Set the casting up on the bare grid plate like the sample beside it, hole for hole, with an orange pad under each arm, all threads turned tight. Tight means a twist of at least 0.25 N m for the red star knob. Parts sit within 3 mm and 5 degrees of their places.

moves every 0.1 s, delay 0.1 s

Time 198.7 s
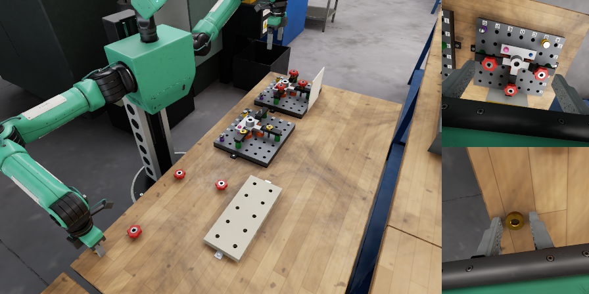C542 R401704362499600500583501445038e329637419 L563636580499600500551501586110e527595665

hold
R500499501500500500461
hold
hold
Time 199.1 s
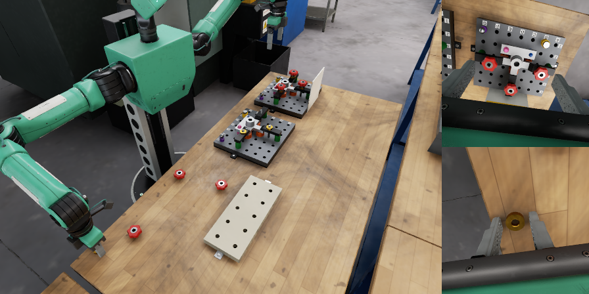C542 R401704362499600501583501445025e329637419 L563636580499600500551501586110e527595665

hold
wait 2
R500485502
R503470505
R509459512
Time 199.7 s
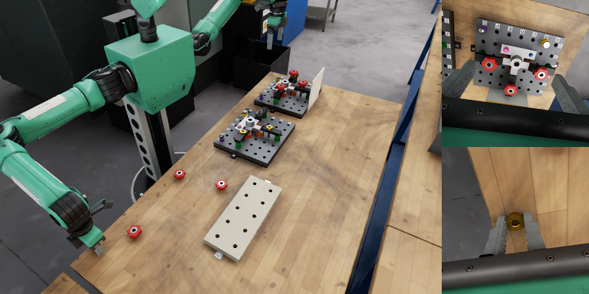C542 R401700362499600500583501445024e328637419 L563636580499600500551501586110e527595665

R516456520
R524460528
R529469534
R532476538
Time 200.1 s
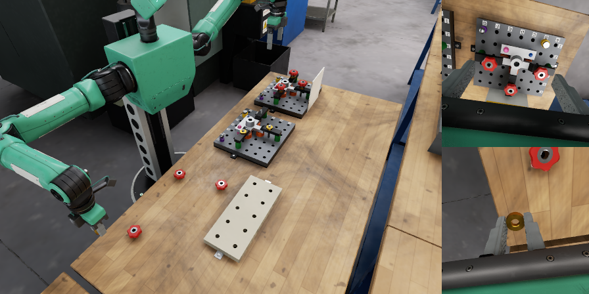C542 R410683372499600500583501445024e331635418 L563636580499600500551501586110e527595665

R534482540
R535487541
R536491542e521486489
R536494542
